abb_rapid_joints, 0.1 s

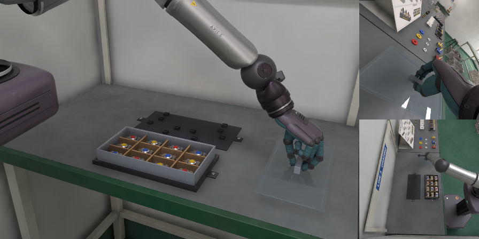R joints 22 79 -42 73 28 16 41, 435 -509 53, 0 0 -100, -6 -100 0, 10, tips 16 34 124, 24 59 125, 7 59 125, -10 40 59, -21 40 54. Torso joints 826. Camera -325 -510 501, 84 33 -43, 37 -93 0
MoveAbsJ [22.3,79.3,-42.3,73.5,28.4,15.9,41.4], vmax, fine, tool0;
g_MoveTo 9.7;
Set_thumb [15.5,33.9,124.2];
Set_index [23.6,58.7,125.2];
Set_middle [6.6,58.6,125.4];
Set_ring [-9.7,40.3,59.2];
Set_little [-21.3,39.9,53.8];
Set_torso [825.8];

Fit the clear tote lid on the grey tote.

MoveAbsJ [22.0,76.7,-42.7,74.8,27.9,17.0,40.5], vmax, fine, tool0;
g_MoveTo 0.0;
Set_thumb [16.4,44.8,121.1];
Set_index [22.8,53.8,123.6];
Set_middle [6.2,52.9,123.0];
Set_ring [-9.8,41.1,57.5];
Set_little [-21.3,40.9,51.8];
